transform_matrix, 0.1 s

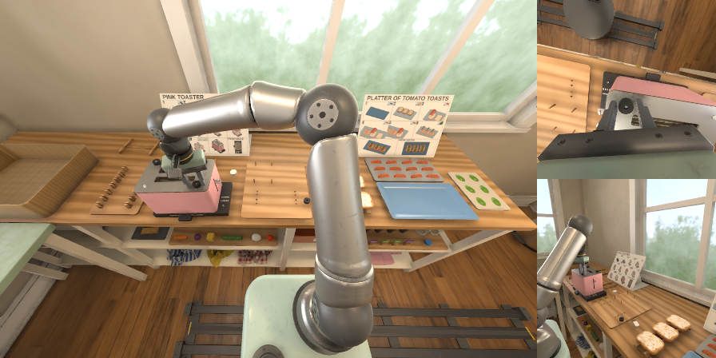R 382 391 1012, 0 0 -100, -28 96 0, 33. Base. Camera 9 150 1481, 64 0 -77, 0 -100 0
matrix: -0.961 -0.278 0.001 0.382 -0.278 0.961 -0.001 0.391 -0.001 -0.001 -1.000 1.012; gripper: 0.033
base: 0.000 0.000 0.000

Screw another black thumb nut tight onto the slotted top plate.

matrix: -0.974 -0.228 0.001 0.382 -0.228 0.974 -0.001 0.391 -0.001 -0.001 -1.000 1.011
